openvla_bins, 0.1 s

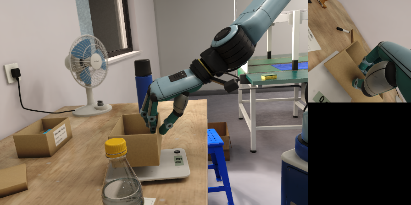R 12 65 668, -22 86 46, -97 -12 -22, 0, tips 18 47 147, 25 66 149, 5 64 148, -14 61 145, -33 62 130. Camera 1062, -10 -97 -24

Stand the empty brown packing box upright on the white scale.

128 128 128 128 128 128 0 128 128 128 128 128 128 128 128 128 128 128 128 128 128 128
